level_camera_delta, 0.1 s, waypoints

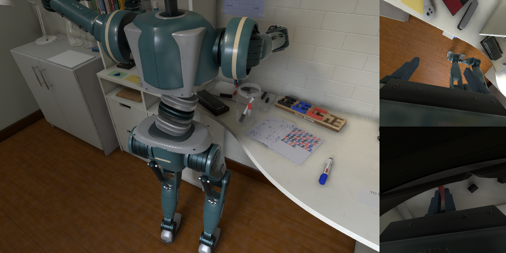R 231 706 1238, 1 100 0, 82 0 -57, 10. L -269 402 1189, 0 100 0, 92 0 -38, 110. Base. Camera 756, -3 63 78, 100 5 0

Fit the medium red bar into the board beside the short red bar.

R550480450500500500490 L500499500 B501500500
